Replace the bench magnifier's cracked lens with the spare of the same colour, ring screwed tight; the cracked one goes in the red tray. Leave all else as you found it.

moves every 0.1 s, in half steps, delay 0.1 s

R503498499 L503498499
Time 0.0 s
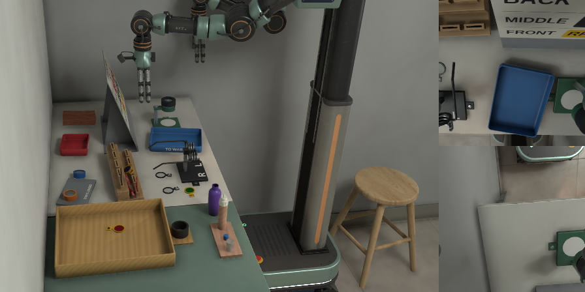C529 R485699798500600500520500402126t500425646i512574647m488574647e559666815 L443700705500600500480500598126t500575645i512426647m488426647e523637705

B502504502
B507516508
B514531515
B519544521
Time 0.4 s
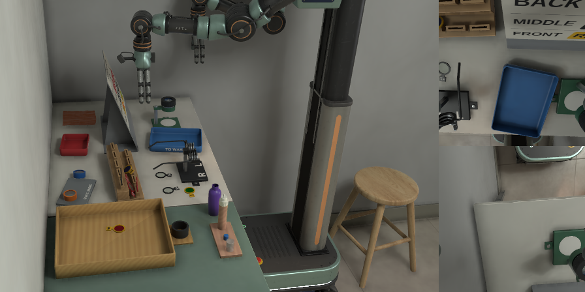C529 R484700794500600499522499402126t500425646i512574647m488574647e558666812 L443700701500600499478501598126t500575645i512426647m488426647e522636702

B522550525
B522550525
B519544522
B513531515
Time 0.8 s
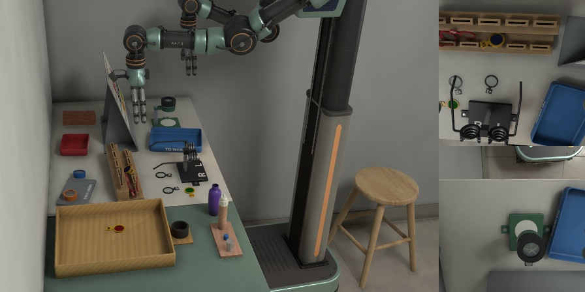C529 R476699761501600500528500404126t500425646i512574647m488574647e550666787 L442701664500600501471500596126t500575645i512426647m488426647e522636675

B506515508
hold
hold
hold
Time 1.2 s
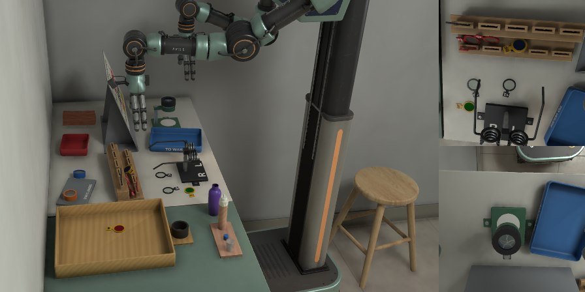C529 R476699754500600500530500405126t500425646i512574647m488574647e548666779 L444700657500600500469500595126t500575645i512426647m488426647e523637665

hold
hold
hold
hold
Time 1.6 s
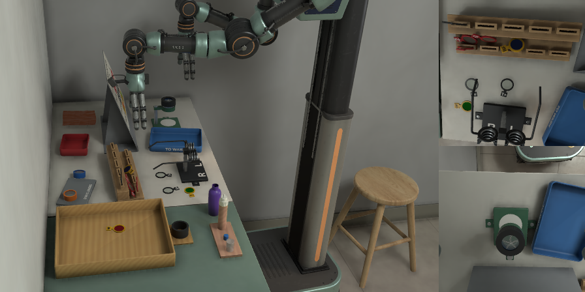C529 R475699754500600500530500405126t500425646i512574647m488574647e547666778 L443701657500600500470500595126t500575645i512426647m488426647e523636665

hold
hold
hold
R499502497500542500500t500506500i500494500m500494500 L502498496500540500500
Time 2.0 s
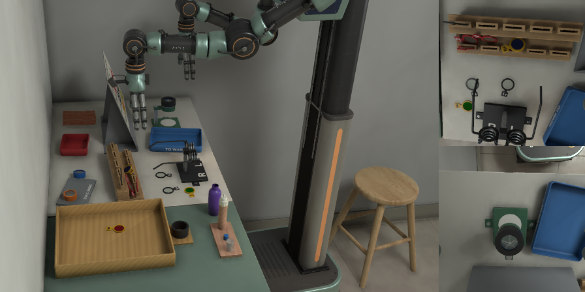C529 R476699754500600500530500405126t500425646i512574647m488574647e547666778 L444700658500600500470500595126t500575645i512426647m488426647e523636665

R495506496500584500500t500512500i500488500m500488500 L501498494500580500500
R495508496500602500500t500511500i500489500m500489500 L499498493500596500500
R495510497500604500500t500509499i500490499m500490499 L500498496500598500500
R494512499500606500500t500507500i500489500m500489500 L502498496500600500500
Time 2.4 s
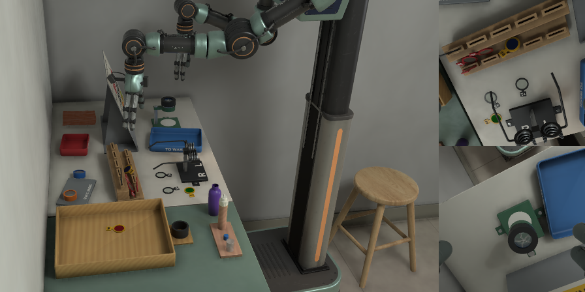C529 R475701754500600500474500404108t500437646i512562647m488562647e547666778 L443701656500600500523500597126t500575645i512426647m488426647e522636665

R491514500500604500500t500506500i500489500m500489500 L500498496500598500500
R489518499500606500500t500506500i500488500m500488500 L499498493500600500500
R488520497501604503500t500507500i500489500m500489500 L499496493500600500500
R486522496502606501500t500507500i500490500m500490500 L500498491502600501500
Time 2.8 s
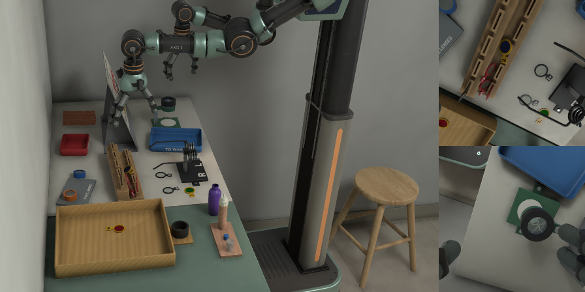C529 R472705754500600500414500448086t500445646i512548647m488548647e545666778 L442701656500600499582500558126t500575645i512426647m488426647e521635664

R486522496500604500500t500508500i500495500m500495500 L499498493502598501500
R484522497499604502500t500509500i500496500m500496500 L499498493500598500500
R484524497499606502500t500509500 L499496493500600500500
R484526497500606500500t500505499i500493499m500493499 L499498493500600500500
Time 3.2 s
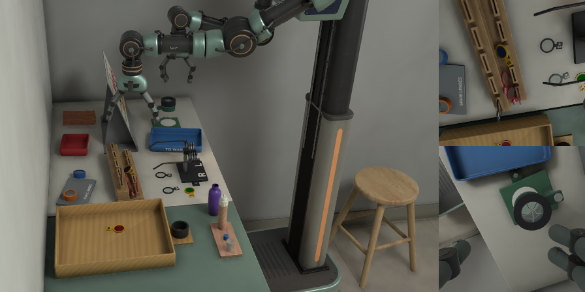C529 R468710753500600500402500522069t500455646i512541647m488541647e543666777 L441701654500600500599500489126t500575645i512426647m488426647e521634663

R486524498500604500500t500499500i500499500m500499500 L499498493500598500500
R486522496499604502500t500505500i500497500m500497500 L499498493500598500500
R488520497499606502500t500502500i500502500m500502500 L499496493500600500500
R488518497500606500500 L500496496500600500500
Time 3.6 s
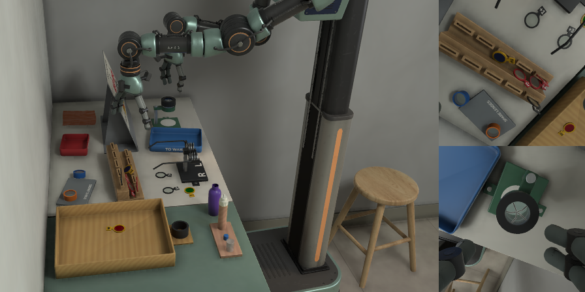C529 R465716752500600500445500583061t500459646i512537647m488537647e541666777 L440701652500600500568500426126t500575645i512426647m488426647e519632661

R490516498500602500500 L500498496500596500500
R490514498500604500500 L500498496500598500500
R492512498500604500500 L503498495500592500500
R494510499502606501500 L504496497500560500500
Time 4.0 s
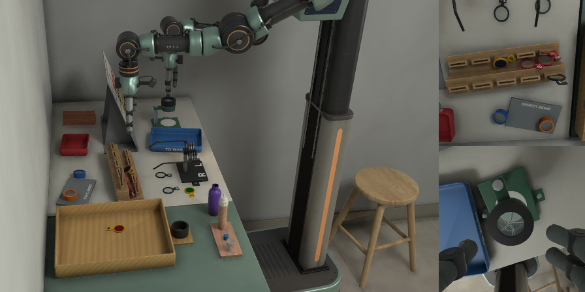C529 R462719752500600500517500598062t500460645i512539646m488539646e538665776 L439701652500600500503500400126t500575645i512426647m488426647e518630660

R498508499502596501500
R501504498500564500500
R500500500
hold
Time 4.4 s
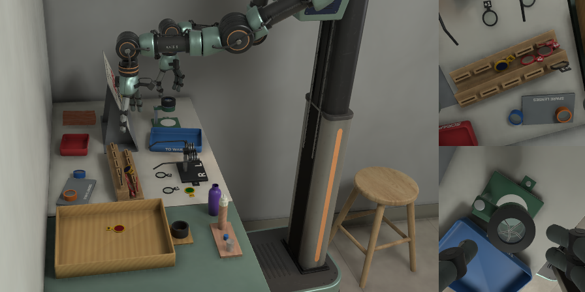C529 R461721751501600500567500574062t500460645i512539646m488539646e537665776 L439700651500600500486500401126t500575645i512426647m488426647e518630660

hold
R503498499
hold
R505496498 L505496498
L507496499
L507496499
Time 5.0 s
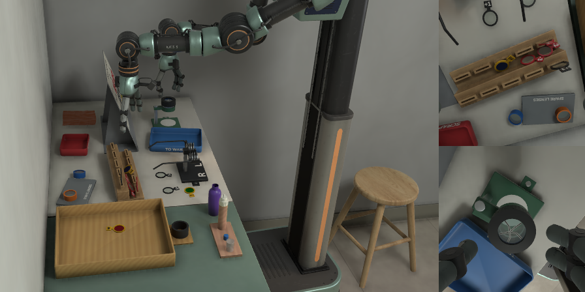C529 R461721751500600500567500574062t500460645i512539646m488539646e537665776 L439700651500600500486500401126t500575645i512426647m488426647e518630660

hold
R503498499
hold
R502502501499506502500
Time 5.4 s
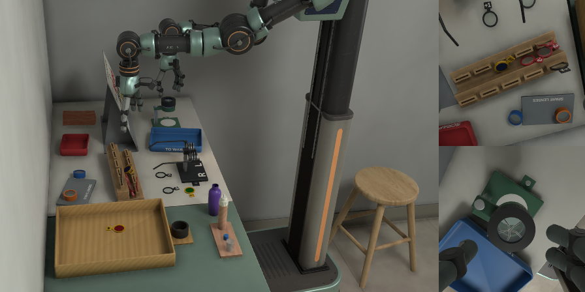C529 R461721751500600500567500575062t500460645i512539646m488539646e537665776 L440700651501600500486500401126t500575645i512426647m488426647e519631660

R500510500499516502500
R500520500500526500500
R500526500500530500500
R500528500500528500500
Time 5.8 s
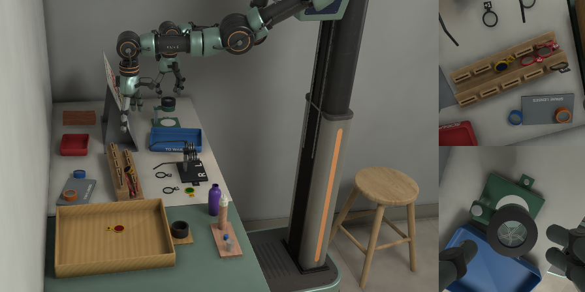C529 R461724751500600500576500565062t500460645i512539646m488539646e537665776 L440700651500600500486500401126t500575645i512426647m488426647e519631660

R502526501500522500500
R502520501500514500500
R502516501
R502510501
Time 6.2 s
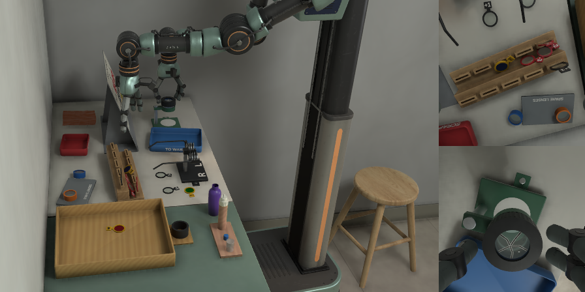C529 R461730752501600500584500554062t500460645i512539646m488539646e537665775 L440700651500600500486500401126t500575645i512426647m488426647e519631660

R503504499
R503500499
hold
Rt500507500i500493500m500493500
Rt500503500i500499500m500499500
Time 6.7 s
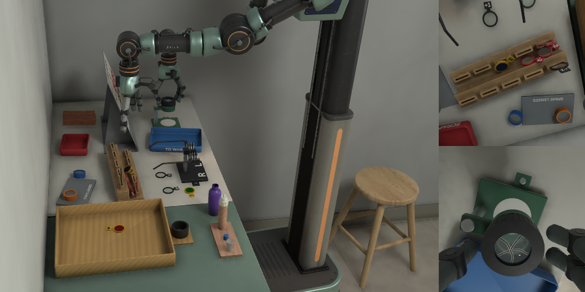C529 R461731751500600500584500554062t500460645i512539646m488539646e537665775 L440700651500600500486500401126t500575645i512426647m488426647e519631660

Rt500512498i500491499m500491499
Rt500505500i500495500m500495500
Rt500499500
Rt500509498i500494499m500493499
